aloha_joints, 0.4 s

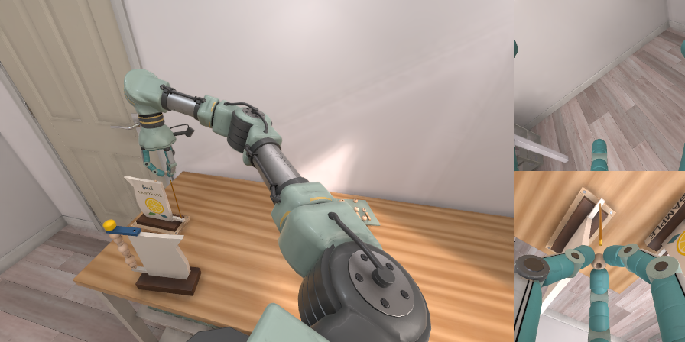R joints 101 40 -83 65 141 -134 -42, 591 -339 1040, 0 0 -100, -46 89 0, 12, tips 0 -14 147, 11 6 147, -13 7 146. L joints 4 70 62 133 -138 107 -95, 379 488 1233, 97 4 -25, 6 -100 4, 142, tips 0 82 147, 71 -41 147, -71 -41 147. Torso joints 316. Base. Head -56 33. Camera 75 -73 1372, 47 -70 -54, -83 -56 0
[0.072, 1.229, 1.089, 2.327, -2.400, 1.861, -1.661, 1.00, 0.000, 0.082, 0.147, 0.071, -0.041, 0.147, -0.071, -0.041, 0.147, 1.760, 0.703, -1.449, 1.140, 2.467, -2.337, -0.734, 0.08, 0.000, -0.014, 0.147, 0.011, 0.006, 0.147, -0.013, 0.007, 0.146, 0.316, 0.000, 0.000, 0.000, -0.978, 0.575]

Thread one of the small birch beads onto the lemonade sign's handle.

[0.072, 1.229, 1.089, 2.327, -2.400, 1.861, -1.661, 1.00, 0.000, 0.082, 0.147, 0.071, -0.041, 0.147, -0.071, -0.041, 0.147, 1.715, 0.725, -1.432, 1.186, 2.420, -2.295, -0.743, 0.00, 0.000, -0.012, 0.146, 0.009, 0.005, 0.145, -0.010, 0.006, 0.145, 0.316, 0.000, 0.000, 0.000, -0.978, 0.575]
